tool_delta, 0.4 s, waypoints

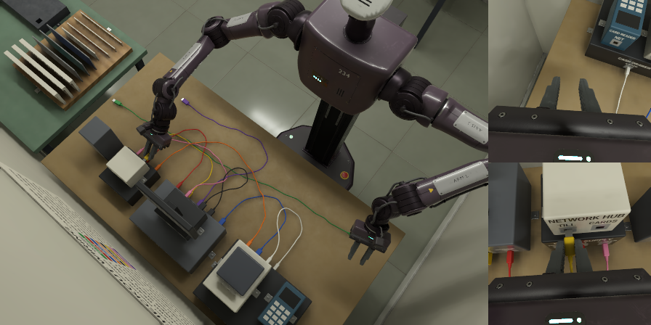R -381 1364 555, -41 77 -49, -77 0 64, 15. L 336 1254 156, -28 76 -58, -91 -1 42, 29. Base. Camera 1475, -1 93 36, 100 1 0

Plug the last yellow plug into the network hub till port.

R508500506500500500485 L500500500500500500500 B500500500
